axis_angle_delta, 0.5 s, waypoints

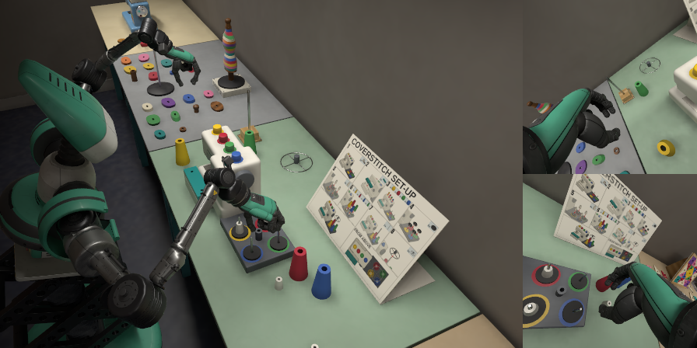R 554 -363 164, 1 0 -100, 93 -37 1, 38, tips 15 20 124, 24 74 126, 6 73 125, -10 40 66, -22 39 59. L 559 266 315, -1 0 -100, -100 0 1, 29, tips 15 -25 124, 23 -68 125, 7 -68 125, -10 -40 66, -21 -39 60. Base. Camera 206 -1087 1008, 33 70 -63, 90 -43 0

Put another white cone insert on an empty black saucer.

right position: 0.1 -0.1 -0.1; rotation: 0.93 0.36 -0.04 0.1; gripper: 3.8; thumb: 0.0 0.0 0.0; index: 0.0 0.0 0.0; middle: 0.0 0.0 0.0; ring: 0.0 0.0 0.0; little: 0.0 0.0 0.0
left position: 0.0 -0.2 0.0; rotation: 0.99 -0.10 0.13 0.1; thumb: 0.0 0.0 0.0; index: 0.0 0.0 0.0; middle: 0.0 0.1 0.0; ring: 0.0 0.1 0.0; little: 0.0 0.0 0.0
base: 0.1 1.2 -1.3
